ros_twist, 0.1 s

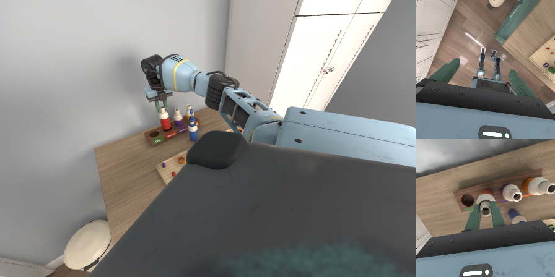R 605 -510 1047, 12 -6 -99, -41 -91 1, 23. L 341 132 1274, 0 0 -100, 0 -100 0, 110. Base. Head -60 42. Camera 90 -73 1422, 37 -64 -67, -87 -50 0

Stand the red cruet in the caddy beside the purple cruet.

right_twist: {linear: {x: -0.001, y: -0.002, z: -0.073}, angular: {x: 0.00, y: 0.00, z: 0.00}}
right_gripper: {position: 0.000}
left_twist: {linear: {x: 0.000, y: 0.000, z: 0.000}, angular: {x: 0.00, y: 0.00, z: 0.00}}
left_gripper: {position: 0.110}
cmd_vel: {linear: {x: 0.000, y: 0.000}, angular: {z: 0.00}}
head: {pan: 0.00, tilt: 0.00}
